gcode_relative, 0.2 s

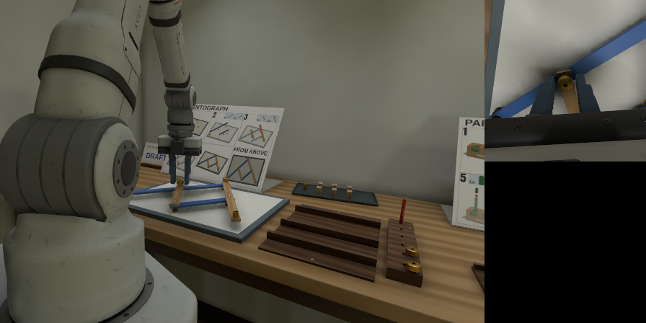R 388 318 833, 0 -1 -100, 72 -70 1, 27. Camera -25 -360 1038, 68 71 -18, 73 -68 5

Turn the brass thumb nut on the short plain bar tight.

G91 G1 X0.1 Y0.3 Z-0.5 A0.3 B0.4 C25.7 S27.0
